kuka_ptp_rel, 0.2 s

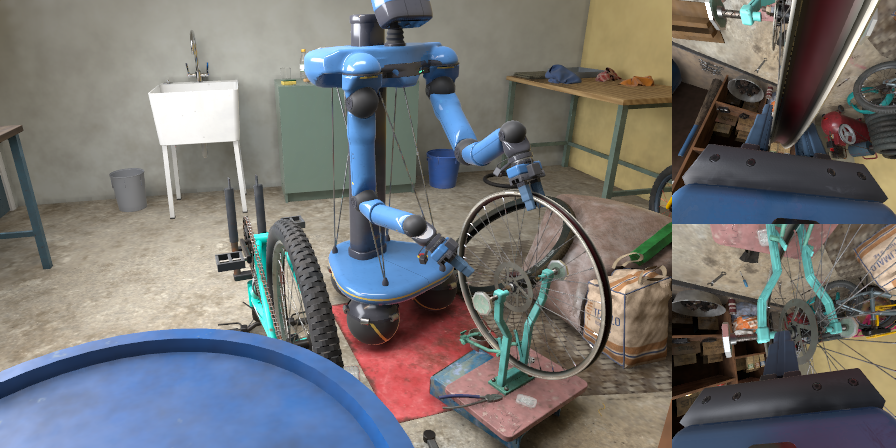R joints 13 -4 102 36 -53 -44, 573 -223 514, 77 30 -56, -36 93 0, 0. L joints -31 54 66 -9 -89 15, 716 -123 752, 52 -12 -85, 24 97 1, 33. Torso joints 330. Base. Camera 1402 -1461 1270, -71 59 -38, 65 76 -2

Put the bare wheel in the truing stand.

R: PTP_REL {A1 0.00, A2 0.03, A3 -0.07, A4 0.00, A5 0.01, A6 -0.01}
L: PTP_REL {A1 -0.01, A2 -0.04, A3 -0.13, A4 0.00, A5 0.14, A6 0.03}
L: GRIP(0.0)
